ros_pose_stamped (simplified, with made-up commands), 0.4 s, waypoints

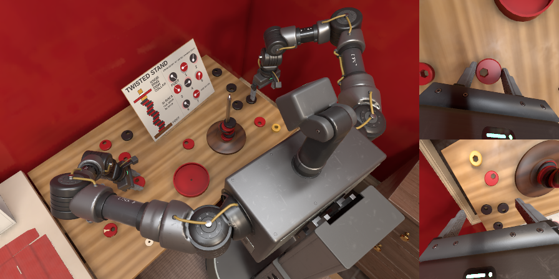R 505 -329 187, 0 0 -100, 0 100 0, 110. L 505 330 49, -12 -39 -91, -96 29 0, 54. Base. Camera -70 351 1210, 42 -29 -86, -57 -82 -1
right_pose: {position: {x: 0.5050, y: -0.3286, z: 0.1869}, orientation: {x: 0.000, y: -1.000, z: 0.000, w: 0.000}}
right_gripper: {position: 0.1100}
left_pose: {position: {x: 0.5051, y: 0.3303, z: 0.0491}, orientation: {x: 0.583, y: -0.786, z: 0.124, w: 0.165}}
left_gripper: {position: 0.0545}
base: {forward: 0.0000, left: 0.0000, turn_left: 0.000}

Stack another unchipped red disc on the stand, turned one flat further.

right_pose: {position: {x: 0.5049, y: -0.3289, z: 0.1868}, orientation: {x: -0.001, y: -1.000, z: 0.000, w: 0.000}}
left_pose: {position: {x: 0.5047, y: 0.2267, z: 0.1674}, orientation: {x: 0.673, y: -0.710, z: 0.144, w: 0.152}}
left_gripper: {position: 0.0448}
base: {forward: 0.0002, left: 0.0000, turn_left: 0.000}
